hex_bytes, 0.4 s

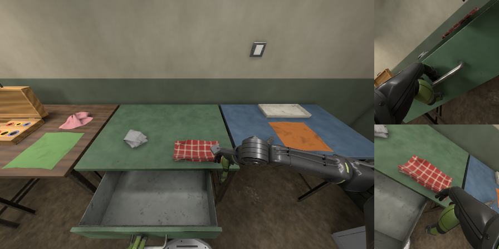R 139 491 277, -17 97 -20, 0 20 98, 80, tips 15 -1 124, 24 94 125, 7 94 125, -10 40 66, -22 39 59. L -177 704 57, -1 80 60, 1 60 -80, 32, tips 15 -23 125, 24 -71 126, 6 -69 125, -10 -41 66, -21 -39 59. Base. Head 0 41. Camera 1412, 0 66 75, 100 0 0

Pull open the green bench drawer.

8008028008008008002AD80080080080080080080080080080080080080080080081483A5B57F581583BAA28008008007F280C8007FD8137FD800800800800800800800800800800800
